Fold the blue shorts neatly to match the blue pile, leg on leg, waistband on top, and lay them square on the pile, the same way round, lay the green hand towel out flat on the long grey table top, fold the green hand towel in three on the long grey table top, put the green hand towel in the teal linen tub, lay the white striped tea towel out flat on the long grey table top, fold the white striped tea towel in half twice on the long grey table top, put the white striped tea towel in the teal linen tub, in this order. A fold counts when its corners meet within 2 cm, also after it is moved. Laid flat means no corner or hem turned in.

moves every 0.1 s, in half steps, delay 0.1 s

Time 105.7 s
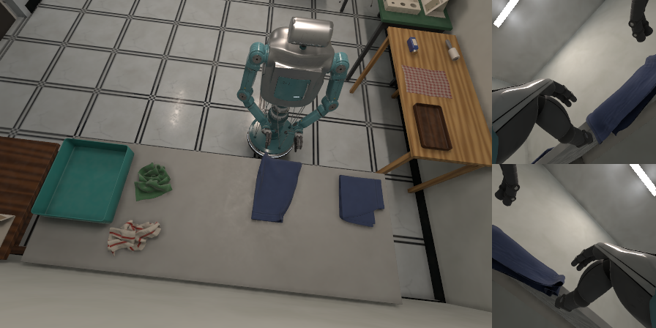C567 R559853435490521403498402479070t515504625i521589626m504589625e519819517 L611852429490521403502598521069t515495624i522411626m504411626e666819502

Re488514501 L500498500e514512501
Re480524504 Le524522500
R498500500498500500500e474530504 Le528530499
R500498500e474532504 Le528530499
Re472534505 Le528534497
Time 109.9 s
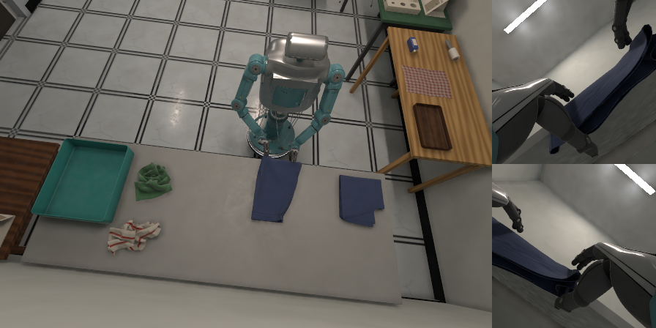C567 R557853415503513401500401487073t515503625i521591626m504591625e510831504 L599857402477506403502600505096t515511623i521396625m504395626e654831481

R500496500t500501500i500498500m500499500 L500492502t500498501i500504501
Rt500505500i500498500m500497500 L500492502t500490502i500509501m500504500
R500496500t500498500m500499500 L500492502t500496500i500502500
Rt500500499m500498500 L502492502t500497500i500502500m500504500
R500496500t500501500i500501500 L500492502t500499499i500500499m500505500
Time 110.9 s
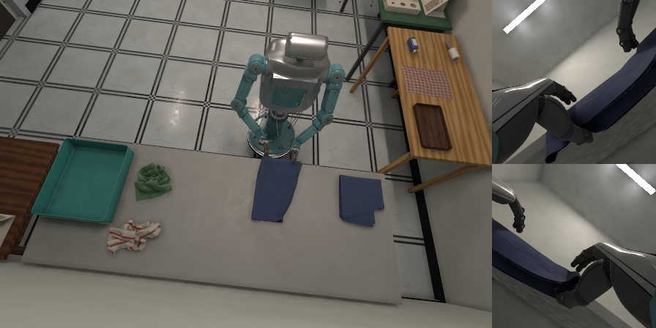C567 R557852414503513401500401487060t515511624i521585626m504585626e509831504 L599852403477506403502600506070t516493626i521410626m504406625e659831482

Rt501519498i499490499m500494499 L500494504t500488500i500508500m500505500
R500498502t502529494i499483498m500490498 L500494504t500498500i500503500
R500496502t502523495i500484498m500489499 L501496506t500499500i500503500m500505500
Rt501512497i500491498 L501496506t500498500i500503500m500502500
R500496500t499498501i501500500m500498500 L501496508t500485499i500510500m500504500
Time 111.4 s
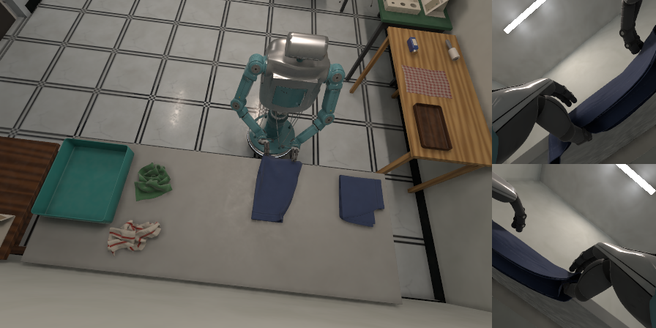C567 R557851415503513401500401487020t517537620i521569624m504574624e508830504 L599851404477506403502600506065t515493625i521414626m504412625e660831482

R500496500t498487504i500506502m500501501 L501496508t500499499i500503500m500504500
Rt498480504i500509502m500505501 L501496508502500500500t500500499i500501500m500505500
R498498502t499485503i500505501m500502501 L501496508t500496499i500505499
L501498508t500486499i500510499m500504499
R500498502t500499500i500499500m500498500 L501498508t500497500i500503500m500504500
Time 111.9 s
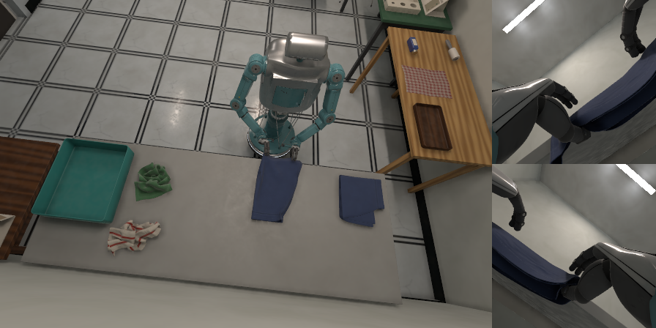C567 R557850415503513401500401487034t515525623i521573625m504574625e508830504 L600850406477507403502600507055t515488624i521419626m504417626e663831484

Rt500501500m500498500 L501498506502500500500t499500500i500501500m500501500
R500498500t500502500i500498500m500498500 L501498506t500496500i500503500m500503500
R500498500t500503500i500499500m501500500 L501496506t500499500i500501500
R500498500t501512498i500493499m500497499 L501498506502500500500t500498500i500502500m500505500
R500498502t502523494i500486497m500493498 L501498506m500505500
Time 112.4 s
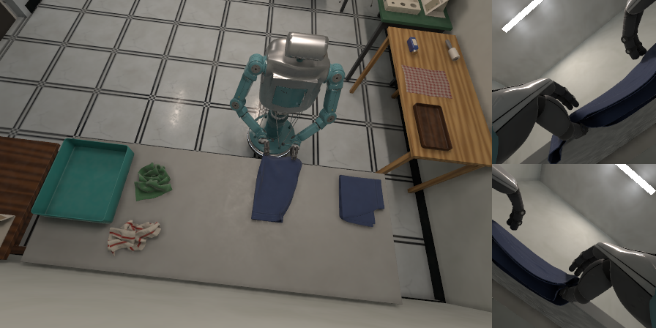C567 R557850415503513401500401487036t515522624i521572625m504572625e507830505 L600850408477508403502600508040t515479624i521427625m504421625e665831485

Rt503529490i499481494m500490497 L501498506502500500500t500497500i500503500m500505500
Rt502522492i499485496m500491498 L501498506502500500500m500505500
R500498500t501510497i500492498m500494499 L501498506502500498500t500497500m500501500
Rt500505499i500494499m500497500 L503500506502500498500t501487497i500508498m500504499
Rt500503500i500495499m500498501 L501498506502500500500t500497500i500504500m500504500
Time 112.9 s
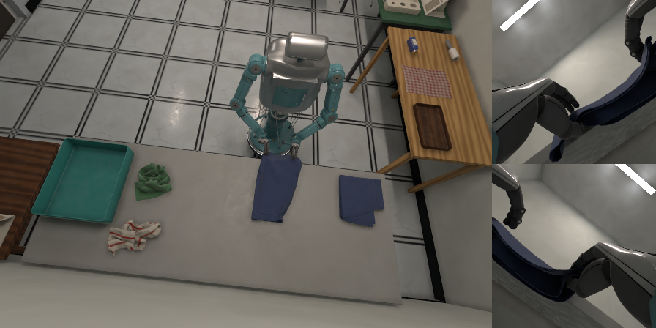C567 R557849415503513401500401487002t517544619i520559623m504562623e507830505 L600849409477510403503599510033t515477624i521430625m504429625e666831486

Rt499499501i500497500 L501498506502500500500t500498501i500503501
R500500502t499498502i500498500 L500500504502500500500t499501501i500501501m500504500
Rt499496502i500499501m500500501 L500500504502500500500t499500500i500501500m500501500
Rt499491502i500503501m500502501 Lt501489497i500507498m500504499
Rt499489502i500505501m500503501 L500500502502498498500t500499500i500501500m499500500
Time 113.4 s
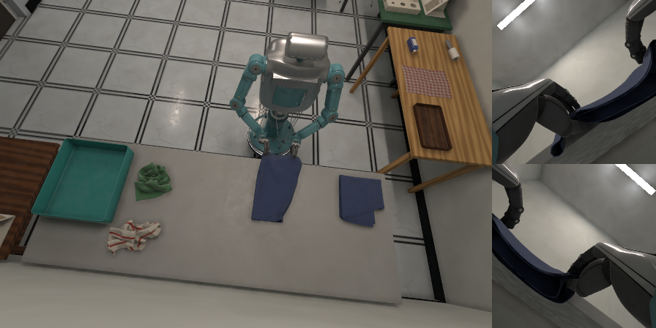C567 R557849416503513401500401487004t516541622i521559624m504561624e507830505 L600849411477512403503599512023t515472624i521435625m505434625e668831487

Ri500505501 Lt501493498i500505499m500502499
L500500500500500500500t501489497i500508498m500504499
hold
Rt500499501 Li500505498
Lt499498500i500501500
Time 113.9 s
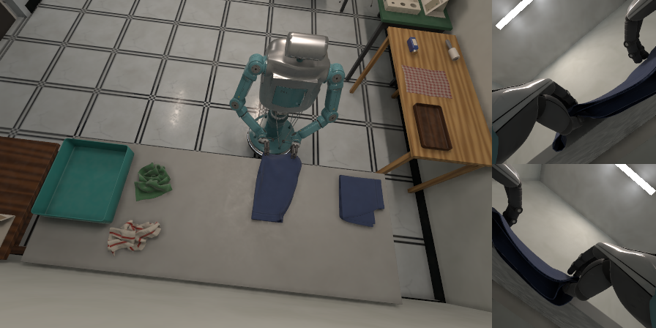C567 R557849416503513401500401487019t515530624i521564625m504564625e507830505 L600849411477513403504599512006t517461621i521443623m504438624e668831487

Lt499501501i500500501m500500501
Lt499503501i500499501
hold
Lt500502501
hold
Lt500502501
Li500499500
hold
Lt500501500
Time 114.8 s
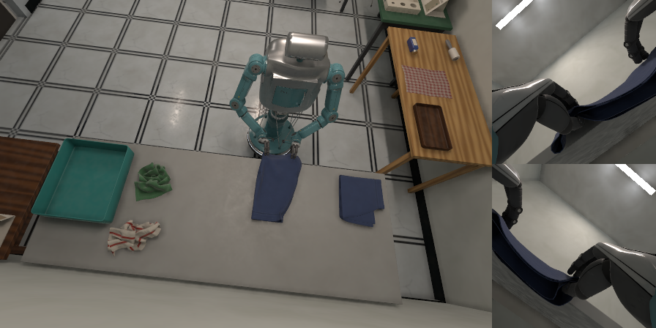C567 R557849416503513401500401487020t515530625i521564625m504564625e507830505 L600849411477513403503599512011t516466624i521441625m504439625e668831487

hold
Rt500502500i500498500m500498500
Rt501506499i500497499m500499500
Rt501511497i500494498m500497499 Lt500501501i500498501m500500501
Rt501513496i500492498m500497499
Rm500497499 Lt500499500i500500501m500501500
Rt501508497i500495498m500497499 Lt500496499i500502499
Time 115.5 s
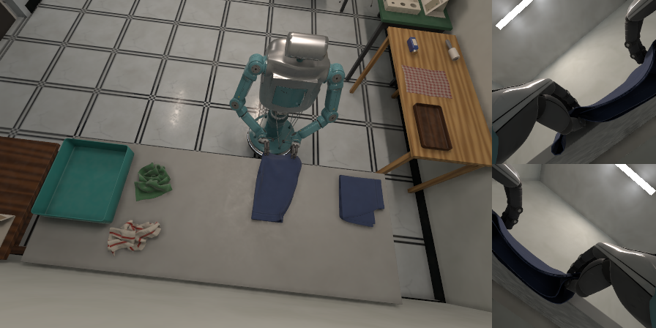C567 R557849416503513401500401487004t516540622i521557624m504561624e507830505 L600849411477513403503599512015t515468625i521439625m504438625e668831487

Rt501507498i500494498m500497499 Lt501490497i499506498m500503499
Lt501486496i499508497m500504498
Rt501507497 Lt501488496i500507498m500504498
Rt500508497i499493498m500497499 Lt501490497i500507498m500503499
Lm500503499
Lt501490496m500504499
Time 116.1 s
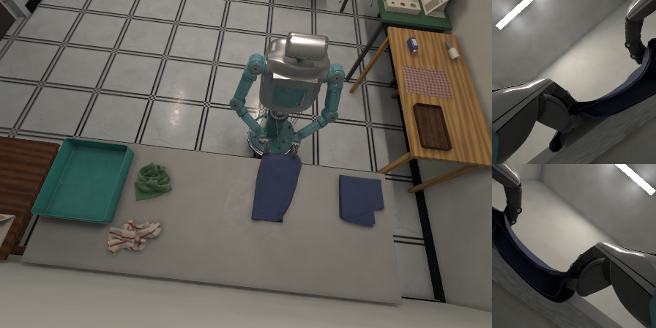C567 R557849416503513401500401487002t516541622i521557624m504558624e507830505 L600849411477513403503599512003t516460623i521443624m504441624e668831487

Lt501489496i499508497
Rt501509497 Lm500504499
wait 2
B497500500
B486499500
Rm500497500 B470499500
B456500500
Rt501509497i500492497 B448500500
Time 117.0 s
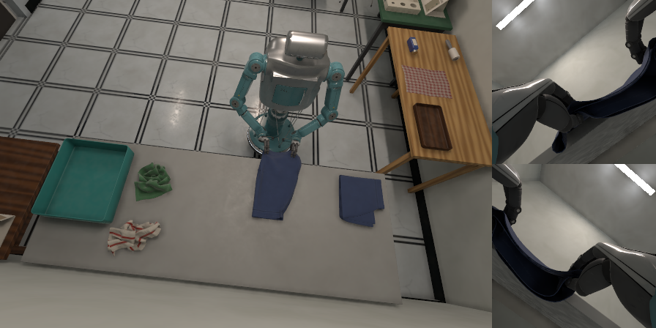C567 R557850419503513401500401487002t516541622i521557624m504558624e507830511 L600849414477513403504599512002t516460623i520443624m504442625e668831493

B448500500
Rt501510497 B454500500
B466500500
B482500500
Ri499491497m501497498
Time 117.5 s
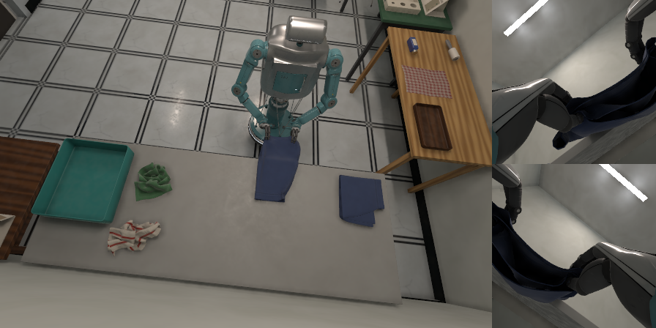C567 R560849447503513401500401487001t516542623i521557625m504558625e510830536 L603849442477512403503599512002t516460623i520443624m504442625e671831519

hold
hold
Rt501510496m500497499
hold
hold
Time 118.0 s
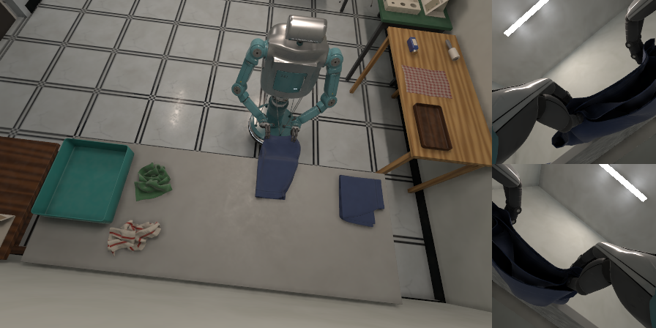C567 R560849448503513401500401487001t516542623i521558625m505557624e510830537 L603849443477513403503599512002t516460623i520443624m504442625e671831519

hold
R500494504504500500500 L500494504504500500500
R501490508508500499500 L501490508508500497500
R499484512512500501500 L503484510512500497500
R501480514516500501500 L503480514516502497500
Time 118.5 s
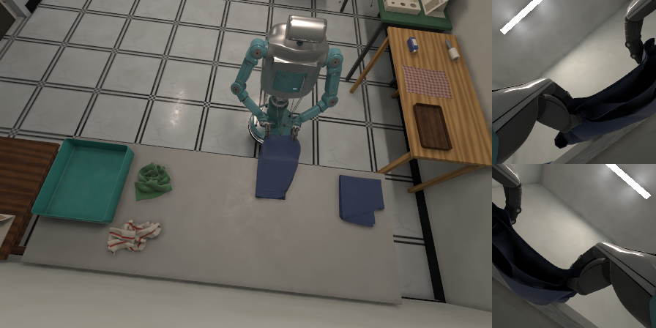C567 R560848448503516401500401484001t516542623i521558625m504557624e508830538 L603848444478516404504599515002t516460623i520443624m504442625e673831520

R501474516518498500500 L504476518518502494500
R502472518518498500500 L504474518518502494500
R500472518520500502500 L504474518520502494500
R502474518520500502500 L504474518520502494500
R501474516518500500500 L504474518518502496500
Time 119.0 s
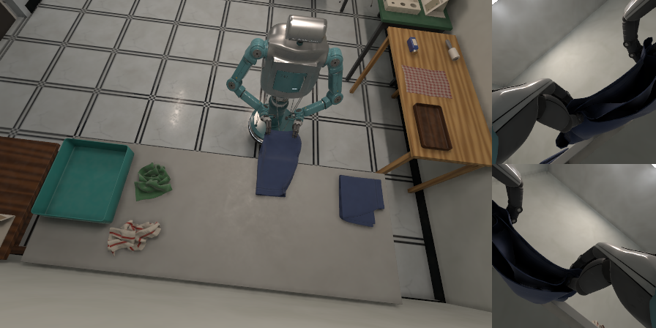C567 R560843453503532405501405468001t516541623i521557625m504557624e501828545 L604843448477532408509595531002t516460623i520443624m504443625e682830525

R501478516516500501500 L503476516516502497500
R499482512512500501500 L503482512512502497500
R501486510510498499500 L503486508510502497500
hold
Ri500491497 L500498502
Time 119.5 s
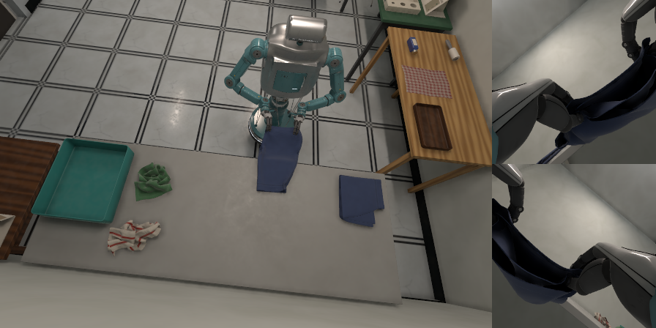C567 R560837457504546411501411454001t516541623i521557625m504557624e497826549 L605837452477545414513589544002t516460623i520444624m504443625e687828529

R500500500
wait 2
Rm500497499
hold
R500494498504500502500 L500492498504500498500
R499484494510500503500 L499482494510500495500
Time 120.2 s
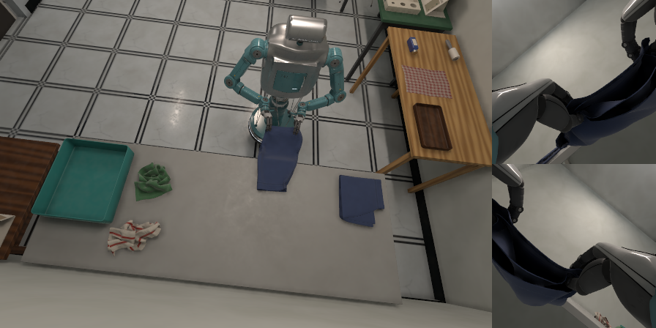C567 R560837457504546411501411454001t516541623i521557625m504557624e497826549 L605837452477546414513589544002t516460623i520444624m504443625e688828529

R499472490514498503500t501511496 L501472490514502495500
R499466488518496502500 L501466488518504494500
R499460484522496502500 L501460484521504492500
R498456482524496504500i499491497 L498458480523504490500
R498458478526496504500 L498458478523504490500
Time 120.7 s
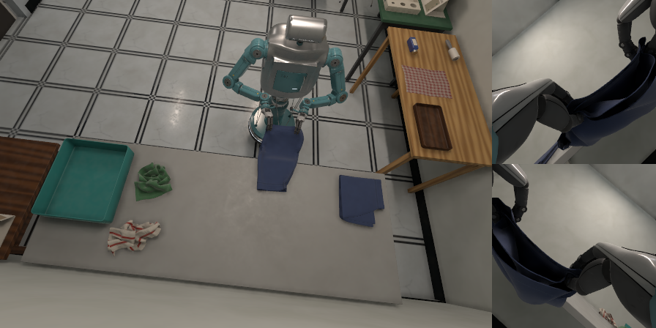C567 R560831454505558419504418442001t516541623i521556625m504557624e494824547 L605831449478558421519582555002t516460623i520444624m504443625e689827526

R500462478526496504500t501512496 L498460478525504492500
R500462478526496504500m500497499 L498462478525502492500
R500464478526496504500e492472434 L496466478525502492500
R500468476526496504500 L498468476527504491500
R498470474526496504500t501513495i499491497 L498468474527504491500
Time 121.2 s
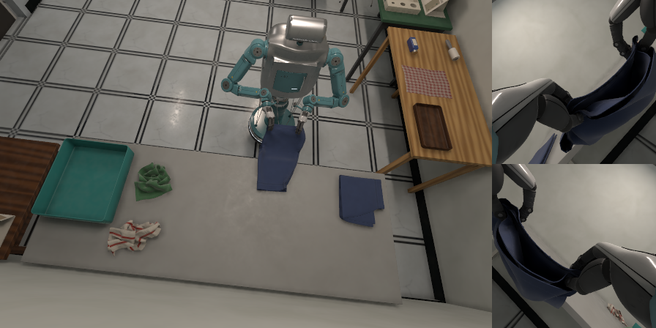C567 R560820448505577436510436424001t516541623i521556625m504556624e492819533 L604820443482577439527564572002t516461623i520444624m504443625e687822512

R499470472528496503500m500497499 L497470472525502492500e482466433
R497472470528496503500 L497472472525502492500
R499474470526496504500i500490496 L497472470525502492500
R499474470526496504500 L497474470525502492500
R499478472524496504500 L495478470524502494500
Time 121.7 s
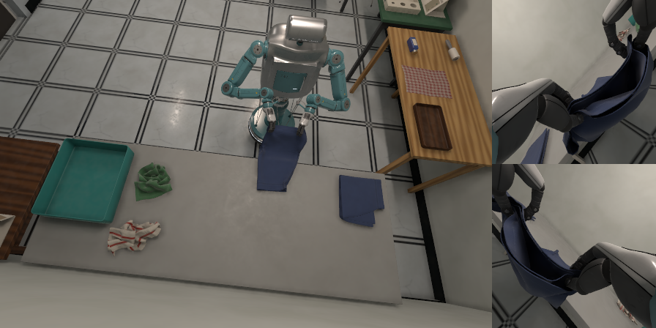C567 R559813442504590457514457411000t516540624i521556625m504556624e493811516 L604813437488590459533543584002t516461623i520444624m504443624e682814496

R497482472522498504500m501497499 L497482472522500494500
R498486478518498502500 L498486478518500494500
R498488482514498503500 L498488482514500495500
R499494490 L499494490508500497500
hold
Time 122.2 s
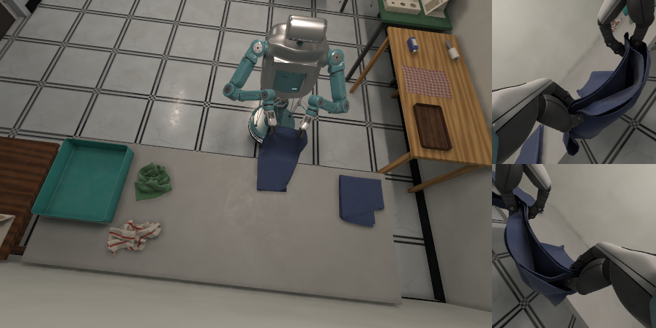C567 R559810436502596473518473405000t516540624i521556625m505556625e497804505 L603810431493596474536527589002t516460623i520444624m504443625e676807486

L500500500
hold
R500500500502500500500
B504500500
B514500500
B529501500
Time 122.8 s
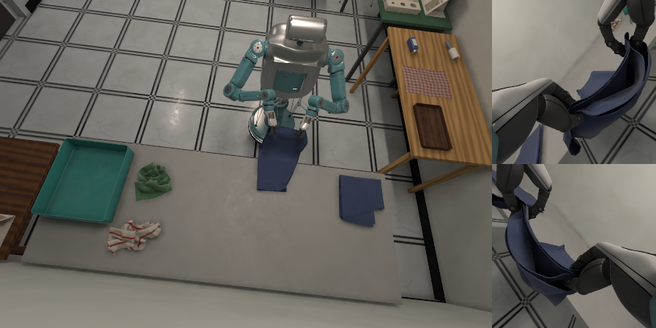C567 R559810436502597474518474405000t516540624i521556625m505556625e497803504 L603810431493596474536526590002t516461623i520444624m504443625e675806485

L499502494502500500500 B543501501
B553501501
L500500498 B555501500
B551501500
B541501501
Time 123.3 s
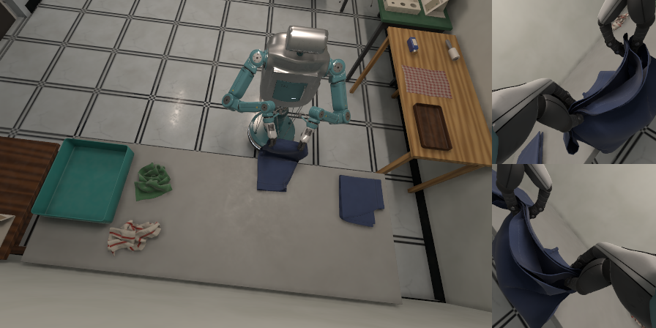C567 R557810412502597474518474405000t516540624i521556625m505556625e496803481 L601810407493597475536526590002t516461623i520444624m504443624e674806462

B527500501
Lm500503499
hold
hold
hold
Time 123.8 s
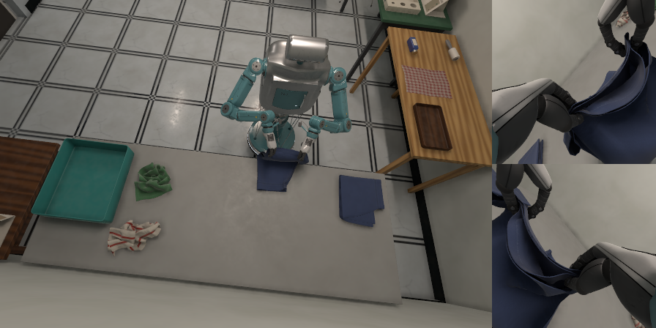C567 R556810400502597474518474405000t516540624i521556625m505556625e495803468 L601809395493597475535526590002t516461623i520444624m504443625e673806450

hold
hold
hold
hold
hold
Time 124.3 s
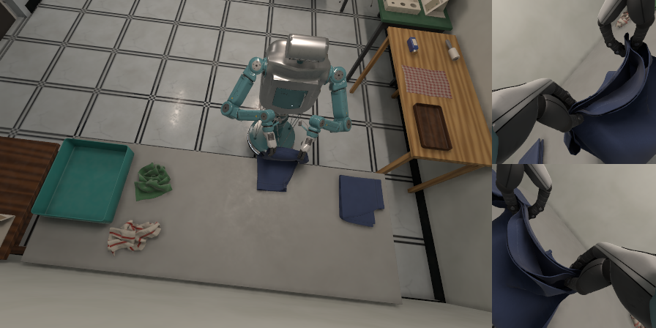C567 R556809401502597474518474405000t516540624i521556625m505556625e495803469 L601809396493597475535526590002t516461623i520444624m504443625e673806451

hold
hold
hold
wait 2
R500502496504502500500 L500502496504498500500
R499504492506502499500 L501504492506498497500
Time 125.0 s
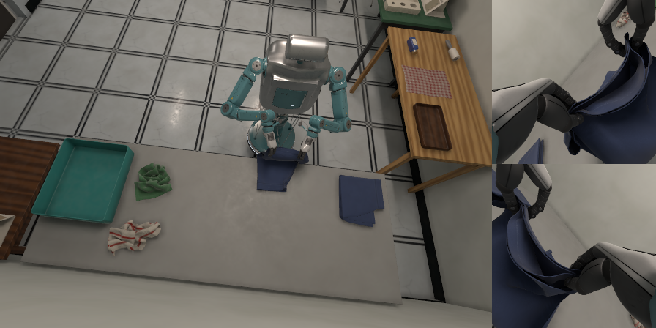C567 R556810400502597474518474405000t516540624i521556625m505556625e495803469 L601810396493597475535526590002t516461623i520444624m504443625e673806450

R497506486510504501500 L503506486510496497500
R496510482512506501500 L503508484512496497500
R496512480514506501500 L504512480516494497500
R496516478516506501500 L504516478516494495500
R494518478518506500500 L504518478516494495500
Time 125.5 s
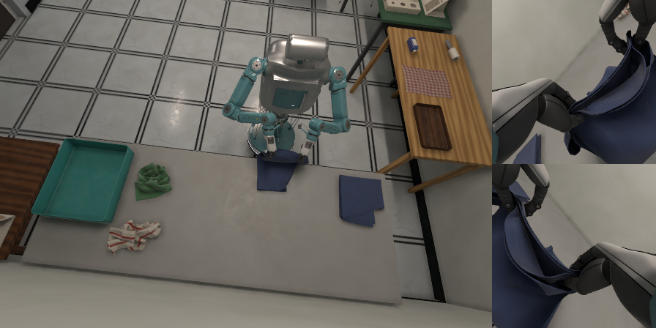C567 R556812397501599483514483402000t516540624i521556625m505556625e498802466 L601812392496599484533516593002t516461623i520444624m504443625e670804448

R494522476518506500500 L506522477518494496500
R494524476518506502500 L506524477518494496500
R494526476518506502500 L506528475518494496500
R492530477518506500500 L508530475518494496500
R490534477516506499500 L508532473516494497500
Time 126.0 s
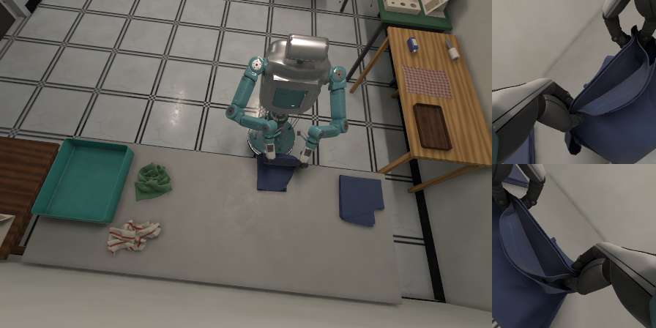C567 R555818392500600500509500400000t517540624i521556625m505556625e503800461 L602818387499600500528500596002t517460623i520444624m504443625e665802445

R490536477516504499500 L508534475516496497500
R490538477514504501500 L508538477514496497500
R490538479514504501500 L510538477514496497500
R490540481514504501500 L510540479514496497500
R491540485514502501500 L510540481514498497500t499489496i500509497
